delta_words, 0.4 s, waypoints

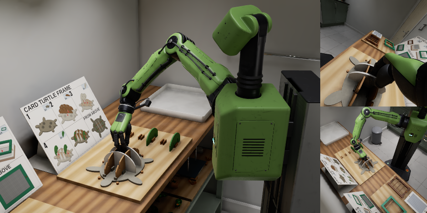R -143 772 1371, 7 99 -8, -47 -3 -88, 1, tips 15 39 124, 24 54 126, 6 55 125, -10 42 56. Base. Camera 872, 0 40 92, 100 0 0

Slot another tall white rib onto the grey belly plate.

R left 2 down 7 tipnear 1 close 1t501511496i498493498m499496497r500501499 B500500500
